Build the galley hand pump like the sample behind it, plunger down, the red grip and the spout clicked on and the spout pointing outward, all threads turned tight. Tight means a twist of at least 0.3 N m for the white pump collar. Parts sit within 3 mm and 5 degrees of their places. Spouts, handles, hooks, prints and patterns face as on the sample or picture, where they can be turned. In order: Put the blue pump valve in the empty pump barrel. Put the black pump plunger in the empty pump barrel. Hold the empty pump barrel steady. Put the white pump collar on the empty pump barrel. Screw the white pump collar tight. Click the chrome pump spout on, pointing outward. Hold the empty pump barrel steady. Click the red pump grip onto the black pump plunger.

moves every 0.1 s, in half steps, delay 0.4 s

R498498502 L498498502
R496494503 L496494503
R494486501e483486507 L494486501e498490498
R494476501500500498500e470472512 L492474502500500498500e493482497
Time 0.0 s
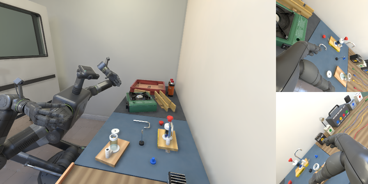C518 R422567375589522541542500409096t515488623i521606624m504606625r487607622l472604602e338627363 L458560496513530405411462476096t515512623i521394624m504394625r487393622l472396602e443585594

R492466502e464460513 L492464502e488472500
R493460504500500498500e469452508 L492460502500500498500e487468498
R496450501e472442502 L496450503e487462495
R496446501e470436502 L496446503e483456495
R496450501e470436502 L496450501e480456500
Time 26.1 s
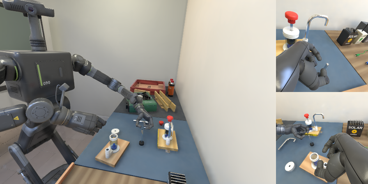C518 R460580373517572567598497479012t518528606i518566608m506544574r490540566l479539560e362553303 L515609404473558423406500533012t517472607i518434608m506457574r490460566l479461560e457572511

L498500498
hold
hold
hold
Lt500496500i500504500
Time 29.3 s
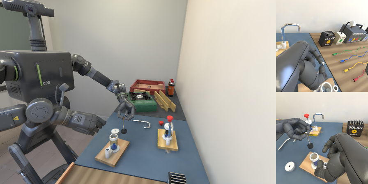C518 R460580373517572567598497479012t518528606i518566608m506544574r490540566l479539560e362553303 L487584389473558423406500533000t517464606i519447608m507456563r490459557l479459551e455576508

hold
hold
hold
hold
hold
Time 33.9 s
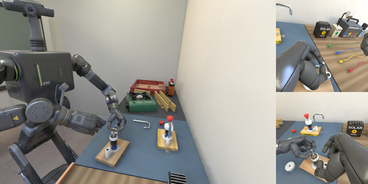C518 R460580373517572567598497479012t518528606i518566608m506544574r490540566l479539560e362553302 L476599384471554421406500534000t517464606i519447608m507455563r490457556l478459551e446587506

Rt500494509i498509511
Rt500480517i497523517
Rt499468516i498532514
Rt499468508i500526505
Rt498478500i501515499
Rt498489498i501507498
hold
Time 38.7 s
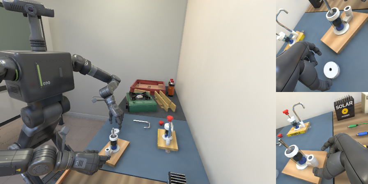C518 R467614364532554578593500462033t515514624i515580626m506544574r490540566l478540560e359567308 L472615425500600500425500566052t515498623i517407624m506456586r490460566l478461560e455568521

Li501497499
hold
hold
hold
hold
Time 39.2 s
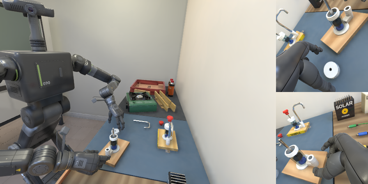C518 R467614364532554578593500462033t515514624i515580626m506544574r490540566l478540560e359567308 L472615425500600500425500566096t515511623i523398625m506396625r490460566l478461560e455568521

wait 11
R501504506 L498504502t500488502i500505501m500506500
R504510511 L498512502t500483502i500511501m500511500e500498500
R508518519 L500524502i500510500m500512500
R509526525500498500500 L500530500t500494500m500512500
R509532527 L498536500t500497500i500505499m500505500
R511530524 L500532500i500503500m500505500
R508528519 L500526502t500496500i500501500m500501500
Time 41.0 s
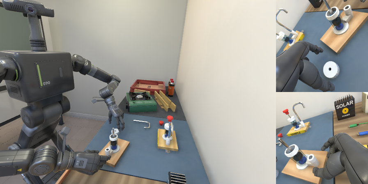C518 R467615365532554578593500462033t515514624i515580626m506544574r490540566l478540560e360568309 L472617425500600500425500566087t515503624i524402627m506399625r490460566l478461560e455568521

R504524511 L498518500t500492500i500501500m500503500r500500498l501499498
R501522504 L498514500t499500500i500499500m500501500r499500500l501500500
R498520500 L498510500t500503500i500501500m500501500r500500501
R498518498498500502500 Lr500500501l500500501
R498520500t497500500 Lt500502500
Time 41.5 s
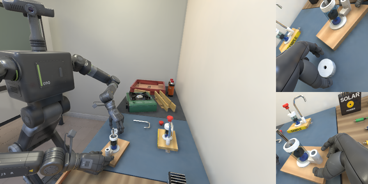C518 R470622370531554578593500463033t515514624i515580626m506544574r490540566l478540560e363574313 L472624425500600500425500566069t515494625i523411626m506410625r490460566l478461560e453570521

Rt496500500
Rt495501500
Rt494501500i497502500
Rt493501500i497503500
Ri496503500
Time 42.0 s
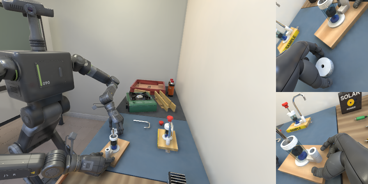C518 R470624370532553578593499463034t518513625i517579626m506544574r490540566l478540560e364574314 L472626425500600500425500566069t515495625i523411626m506411625r490460566l479461560e452571521

Rt492501499
Rt492501499i496504499
R496520501t491501499i496504499 L506500499
Rt491502499
Ri496504500
Rt491502499
Rt490502500
Ri496504500
Rt490502500 Lt500496500i500504500m500505500
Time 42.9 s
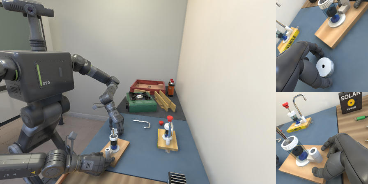C518 R470624371532553578593499463034t517513624i515580625m506544574r490540566l478540560e365574314 L472626425500600500425500566069t515495625i523411626m506411625r490460566l479461560e452571521

hold
Rt489501499 Li500504500m500505500
Lt500496500i500504500m500505500
Ri497504500 Lt500496500i500504500m500505500
Rt489501499 Li500504500m500505500
Lt500496500i500505500m500505500
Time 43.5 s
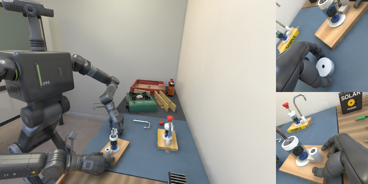C518 R470624371532553579593499463033t516514625i515580625m506544574r490540566l478540560e365574314 L472626425500600500425500566063t515492625i523414626m506415625r490460566l479461560e452571521

Lt500496500i500505500m500505500
Rt488501499 Lt500496500i500505500m500505500
Lt500501500i500506500m500501500
Li500506500
Lt500493499i500504499m500504499
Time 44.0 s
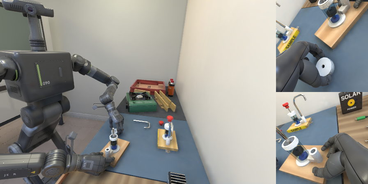C518 R470624371532553579593499463033t516514625i515580625m506544574r490540566l478540560e365574314 L472626425500600500425500566052t515487625i523420626m506422625r490460566l479461560e452571521

Ri498505501 Lt502473495i499510498m500513497r500500497l500500498
Lt504457487i498517495m499520493
Rt488501498 L502498500t504454484i498521494m499521492r500500497l501500497
Rt487501498 L502494500500498500500t504454483i498523493m499524491r500500497l501499497
L503482495500494500500t504455484i498524493r500500497
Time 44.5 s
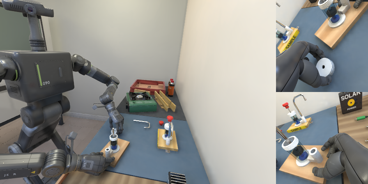C518 R470624371532553579593499463033t516514625i515580625m506544574r490540566l478540560e365574314 L472626425500600500425500566048t515488625i524426626m506424625r490460566l479461560e452571521

L504464489500488500500r500500497l501500498
Ri497504499 L506442476500478500500r500500497l500500498
Rt486501499 L508424460502466500500e532508435
L509408441500460500500t504454483r500499497l500500498e540510402
L509402431500456500500e541506380
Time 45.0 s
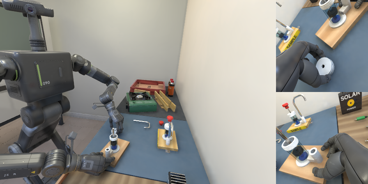C518 R470624371532553578593499463034t516513624i515580626m506544574r490540566l478540560e364575314 L472625425500600500424500565043t515484624i524426625m506426625r490460562l479460556e453571521

Ri498504499 L510402427500456502500l500499498e538500364
Rt486501498 L509402425502456500500e532488355
Ri498503499 L508408429502458500500r499499499e528476362
L507416433500462500500e538432382
L508428439500464502500e553380406
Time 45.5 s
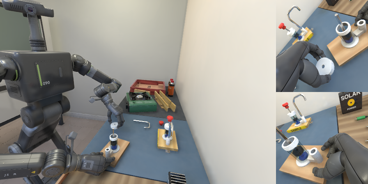C518 R470624371532553579593499463034t516513624i515581626m506544574r490540566l478540560e365574314 L473606415501600499409501542043t515484624i524426625m506426625r490459558l479460553e460573503

L510444439502462500500r500499499l500499499e547360417
Ri498502500 L511466441500460500500e522382418
L510486447500466500500e502428428
L507502462500474500500e494464450
Ri498502501 L504506479
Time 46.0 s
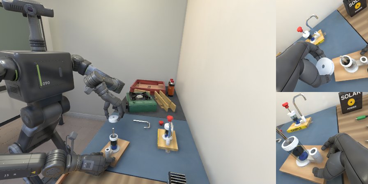C518 R470624371532553579593500463035t516513624i515581625m506544574r490540566l478540560e365574314 L475584397500600500400500508043t515484624i524426625m506426625r490458557l478459552e470560472

Rt486502499 L503502493498494500500
Ri498502501
Ri498502500
hold
L502504502
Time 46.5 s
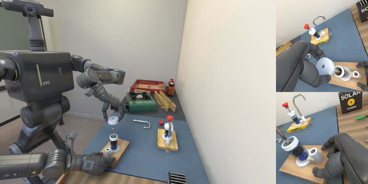C518 R470624371532553579593500463035t516513624i515581625m506544574r490540566l478540560e365574314 L476581386501600501402501482043t515484624i524426625m506426625r490457556l478458551e472543457

L502512502e502496502
L502526502e503492504
L502536502e502490502
Rt487503499 L502542500e502488502
L502542502e502488498
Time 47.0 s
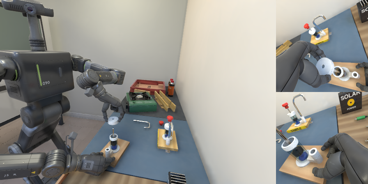C518 R470624371532553579593499463034t516513624i515580626m506544574r490540566l478540560e365574314 L476581386501600500402501482043t515484624i524426625m506426625r490457556l478458551e472543457

L502536502e502488498
Ri498502499 L502528502e502490498
L502520502e502492500
Ri498501499 L502514502
Rt487502498
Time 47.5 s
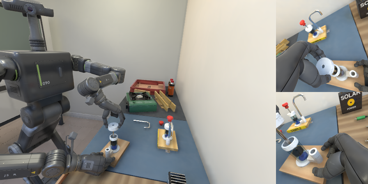C518 R470624371532553579593500463034t516513625i515581626m506544574r490540566l478540560e365574314 L476590386501600500402501482043t515484624i524426625m506426625r490457556l478458551e472541458

hold
Ri498500500
hold
Ri498500501
L500502500t503464490i497518496m500518494
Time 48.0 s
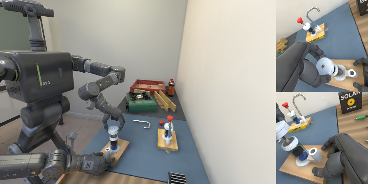C518 R470624371531553579593500463034t516513625i515581625m506544574r490540566l478540560e365574314 L477594386501600500402501482043t515484624i524426625m506426625r490457556l478458551e472539457

Rt488503499 L502506500t501487498i499506499m500506498
L502510502t500501500i500499500m500499500
L504516501t500501500
L504524501
L504526499t500492500i499502500m500502500r500502510l501503509
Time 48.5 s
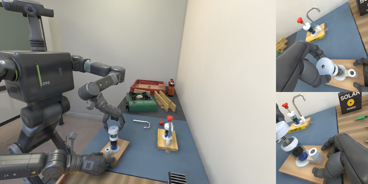C518 R471624371532553579593499463035t516512624i515580626m506544574r490540566l478540560e364575314 L476595386501600500402501482044t515485625i524426625m506426625r490457556l478458551e472539457

L502524502t501477497i499509499m500508498r500502508l501503507
L502520502t503463490i498517496m500516495r500501504l501501504
L502516502t504454484i498523494m500523492r500500497l501499498
Rt488504498 L502512502t503459486i498521494m500521492r500500497
Ri498500499 L502510502t503465489i498519495m499519493r500500497l500500498
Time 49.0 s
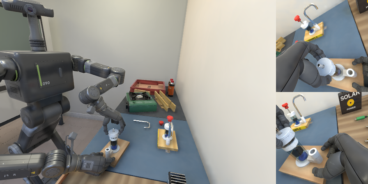C518 R470624371532553579593499463034t516513625i515580626m506544574r490540566l478540560e364575314 L477600386501600500402500482047t515486625i524424625m506424626r490459560l479460555e472542457

L502510502500508502500t502471492i498515497m499515496r500499497l500500498
Rt489503499 L502508502502520502500t501477495i498511498m500511497l500500498
L500508500502544500500t501481497i499509499m500509498r500499497l500499498e513486532
L500508500500568500500t500484498i499508499m500507499l500499498e519476553
L502508502500592500500t500485498r500499498e521474575
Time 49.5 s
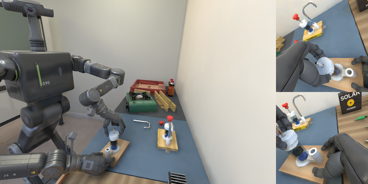C518 R470624371532553579593499463034t516513624i515581625m506544574r490540566l478540560e364575314 L477602386501600499402501482044t515483624i524425625m506424625r490459560l479460555e472544457

Ri498499500 L500508502500610500500t499481497i499510498m500509498l500499499e520474590
L501508504502620500500t499474494i499514497m500512496r499499499e514474593
Ri498498500 L501504504500620500500t500469493i498515497m500514496e510470582
L501506504500606500500t500467492i498516497m500515496e507456554
L500502502498588500500i498515497
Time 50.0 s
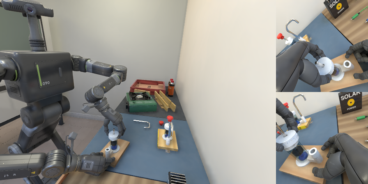C518 R470624371532553579593499463034t516513624i515581625m506544574r490540566l478540560e365574314 L477602385500600500406500534045t517485624i524425626m506425625r490458556l478459552e475540467

L502502502500578502500t500470492i498514497m501514496
Ri498498500 L502502502500572502500t500473493i498512497m501513496
L502502502500566500500t500476495i498511498m501511497
L504502501498562500500t499478495i498510498m500510497
L504502499500564500500t499478496e498554498
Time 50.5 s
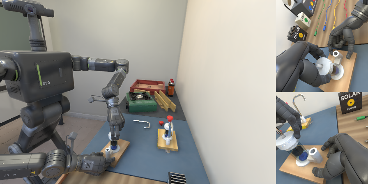C518 R470624371532553579593499463034t516513624i515581625m506544574r490540566l478540560e364574314 L476603386500600501466499594044t516484625i524426625m505425625r489457556l478458551e477530482

L504502499500572500500t499479496i498509498e493586493
Rt489503500 L502502500500582500500e487598476
Ri499497501 L502502502500592502500t499476495i499510498
L502502502500604502500t499474494i499511498m500511497
Ri499497500 L502502502500614502500t500471493i498513498m500513497
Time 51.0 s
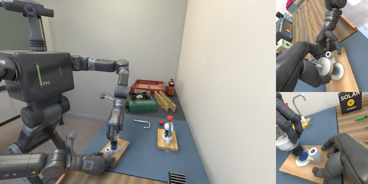C518 R470624371532553579593499463034t516513624i515581625m506544574r490540566l478540560e364574314 L476603386501600501522499598044t516485624i524426625m506425625r489457556l478458551e477531483

L502502502500620502500t500470493
Rt489503498 L502502502500622500500m501514496
L500502500500622500500t499471493
L500502500502624500500t499473494i498513497m501513497e442476373
Rt490503498 L500502500502622500500t499475495i498512498m500512497
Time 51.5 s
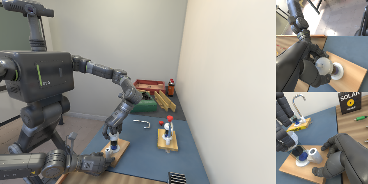C518 R471624370532553578593499463034t516513625i515580626m506544574r490540566l478540560e364574314 L476603386500600500588500548044t516484624i524426625m505425625r489457556l478458551e474546469

L500502500502618500500t499476495i498511498m500511497
L500500500502602500500t498478495i498510498
Ri497499499 L500500500502582500500t498478496i498509498m500510498
Rt489504499 L500502502500556500500e493488487
L498500502500536500500t499476495i498510498
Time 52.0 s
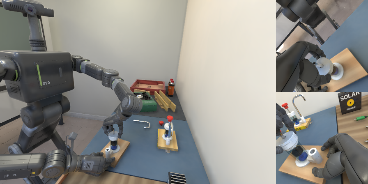C518 R471624370532553579593499462034t517512624i516580626m506544574r490540566l478540560e364575314 L476603387500600499587499450044t516484624i524426625m506425625r489457556l478458551e463542439

L498500500500518500500t499474495i499511498m500511497
Rt489504500 Lt499474494
hold
hold
Lt499483497i498507499m500507498
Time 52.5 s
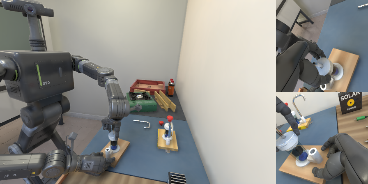C518 R471624371532553579593499463034t516513624i515580625m506544574r490540566l478540560e365574314 L477603387500600500549499413044t515485624i524426625m506425625r489457556l478458551e459539432

L498498500500496500500t500496500i500502500m500502500
Ri497499500 L498498500500488500500t500501500i500499500m500499500
L498498500500472500500t500502500i500499500m500499500
L498498500500446500500t500502500i500498500m500498500
L500498502500420500500t500502500i500498500m500498500
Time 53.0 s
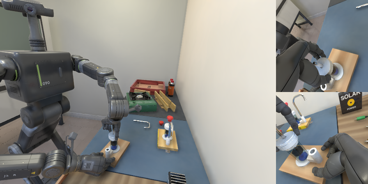C518 R470624371532553579593499463034t516513625i515580625m506544574r490540566l478540560e365574314 L477603387500600500548500412045t515484624i525426625m506424625r489457556l478458551e458539431

Ri498498500 L500500502498402500500t500504500i500493500m500495500r500501502l500501501
L502500502498392500500t500502500i499494500r501503503l500500503e547512574
L502498502498388500500i499496500r500502506l500501504
Rt490503498 L500498500500386502500t500499500i499499500m501499500r500501504
L498500500498388502500r500500503l501502505e545518622
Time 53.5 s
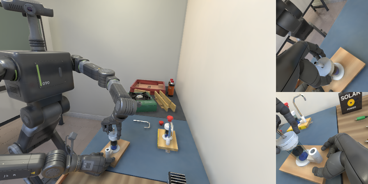C518 R470624371532553579593499463033t516514625i515581625m506544574r490540566l478540560e365574314 L476603386501600500580500440051t515488625i525423625m506422625r489457556l478458551e459541433

Rt490503498 L500498500498388500500r500500502l501502503
L500498500498386500500r500500502l501501503
L500498500498386500500r500500502e520498612
L500498500498396500500r500500502l501500502
L500498500498404498500r500500502
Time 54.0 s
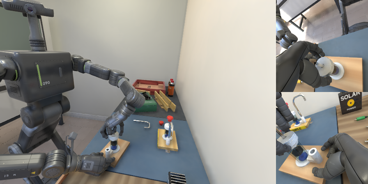C518 R471624370532553579593499463034t516513624i515580625m506544574r490540566l478540560e365574314 L476603386500600501595499531056t515489625i524418625m506418625r490460562l478460557e471545456

L502500498498412498500r500500502l500500501
Rt490504500i498499500 L502500498498416500500
L500500500498420502500e499500525
Ri498500500 L500500500500422502500e495524515
L502500500500418500500
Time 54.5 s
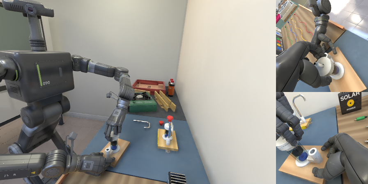C518 R471624371533553578593499462034t516513624i515580625m506544574r490540566l478540560e364575314 L476603386501600501535499594056t515489625i524418625m507418625r490460565l479461560e475544481

L504498499500414498500
L504498499498406498500
L506500499498394500500
L506500501500388500500
L504498501500386500500e484528409
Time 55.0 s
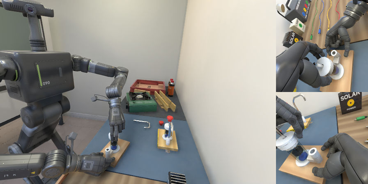C518 R470624371532553579593499463033t516514625i515580626m506544574r490540566l478540560e365574314 L476603386500600501467499594056t515489625i524418625m507418625r490460566l478461560e475545487

Rt490502499 L504500501502384500500
L504500501502384500500e471522398
L500502502502386500500e474496399
L501500504502386500500e480462402
L503498504502386500500e481444406
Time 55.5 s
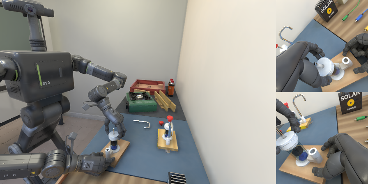C518 R470624371532553579593499463033t516514625i515580626m506544574r490540566l478540560e365574314 L477603386500600499405500532056t515489625i524418625m507418625r490460566l478461560e473553474

L503498504502388502500e481434414
L501498504502400502500e480440429
L501496504500414500500e481454445
L501498504500438500500
L502498502500460500500e487488478
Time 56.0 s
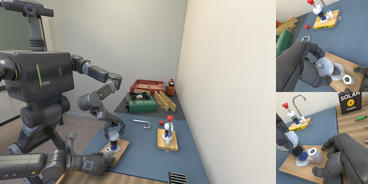C518 R470624370532553579593499463033t516514625i515580626m506544574r490540566l478540560e365574314 L477603386500600499420500440056t515489625i524418625m507418625r490460566l478461560e467550450

L502500502500480500500
Rt489502498
L500502502
hold
hold
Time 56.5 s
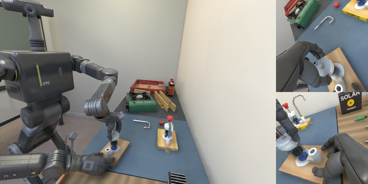C518 R471624370532553579593499463034t516513625i515580626m506544574r490540566l478540560e364574314 L477603386500600500466500406056t515489625i524418625m507418625r490460566l478461560e463541438

hold
Rt489502499i497500499 L502500502500502502500t500498500i500502500m500502500
Lt500495500i500505500m500505500
Rt489503500 L502498502500502500500
L502498502500506500500t500500499i500505500m500505500
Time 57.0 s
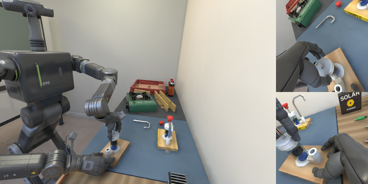C518 R471624370533553578593499462034t516513624i515580625m506544574r490540566l478540560e364575314 L477603386501600500467500406056t515489625i524418625m507418625r490460566l478461560e463541438

L502500502500518500500t500496500i500502500m500501500
Ri498500500 L502500502500536500500t501481497i499508499m500507498r500499498l501500498
L502500502498562500500t502464491i498515497m499515495r500500497l501500497
L502498502500586500500t503456485i498520495m499521493
Ri498499501 L502498502500606500500t503459486r500500497l501500497
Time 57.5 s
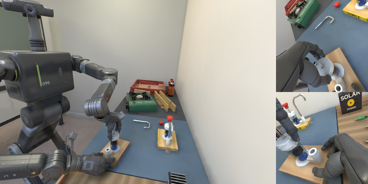C518 R471624371532553579593499463034t516513624i515580625m506544574r490540566l478540560e365574314 L477603386500600500464500407049t515487624i524423625m507423625r490460566l478461560e463540438

Rt490501499 L502498502500618500500t502459486i498520495m500522493r500500497
L502498502500622500500t501464489i498518496m500518495l501500498
Ri498500500 L504498501500622500500t500471492i498513497m500514496r500500497l500500498
L502498502500622500500t499479496i499509499m500510498l500500498
L502500502500624500500t498484497i499506499m501508498r500499497l500500498e524472599
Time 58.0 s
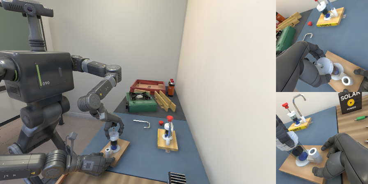C518 R471624370532553579593499463033t516514625i515580625m506544574r490540566l478540560e365574314 L477603386500600500414500449043t516483624i524426625m506424625r490460562l479461556e468537446

Rt489501499 L502500502500624500500t498488498i500504499m501506499l500499498
L502500502498622500500t497491499i500503500m501505500r500499498e511468584
L500500502498606502500m500505499r500499499
L500500502500590502500t498485498i499506499m500508498r499498499l500499499
L502502502500578502500t500477496i498510498m500512497e499454504
